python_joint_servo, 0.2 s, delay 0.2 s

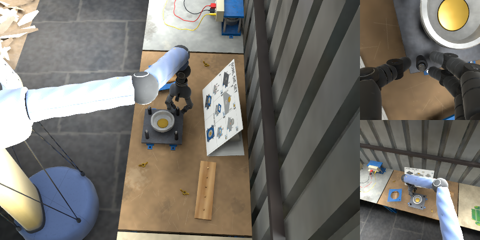R joints 88 11 -122 66 -71 13 5, 856 -105 84, -15 -13 -98, -77 64 3, 31, tips 0 -27 177, 15 26 178, -15 26 178. Torso joints 928. Base. Camera 435 -1192 1811, 20 50 -84, 93 -38 -1
arm.servo_j([1.534, 0.201, -2.121, 1.153, -1.236, 0.231, 0.092])
arm.gripper.move(0.031)
arm.move_thumb(0.000, -0.027, 0.177)
arm.move_index(0.015, 0.026, 0.178)
arm.move_middle(-0.015, 0.026, 0.178)
torso.move(0.928)
base.move(0.000, 0.000, 0.000)

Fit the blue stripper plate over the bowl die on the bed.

arm.servo_j([1.601, 0.280, -2.063, 1.320, -1.279, 0.227, 0.143])
arm.gripper.move(0.049)
arm.move_thumb(0.000, -0.040, 0.177)
arm.move_index(0.015, 0.038, 0.178)
arm.move_middle(-0.015, 0.038, 0.179)
